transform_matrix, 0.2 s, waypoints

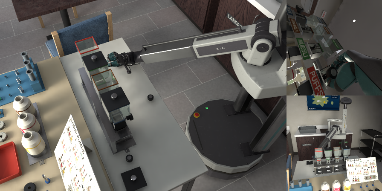R 841 -196 168, 95 30 1, -16 48 86, 31, tips 15 23 122, 24 69 123, 6 69 123, -8 29 64, -17 31 57. Base. Camera 777 912 1322, -9 -59 -80, -99 15 -1
matrix: -0.251 -0.161 0.954 0.841 0.828 0.476 0.298 -0.196 -0.502 0.865 0.013 0.168; gripper: 0.031; thumb: 0.015 0.023 0.122; index: 0.024 0.069 0.123; middle: 0.006 0.069 0.123; ring: -0.008 0.029 0.064; little: -0.017 0.031 0.057
base: 0.000 0.000 0.000

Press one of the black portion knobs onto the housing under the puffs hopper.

matrix: -0.251 -0.161 0.955 0.841 0.828 0.476 0.298 -0.196 -0.502 0.865 0.013 0.168; index: 0.024 0.070 0.123; middle: 0.006 0.070 0.123; ring: -0.009 0.029 0.064; little: -0.016 0.031 0.057
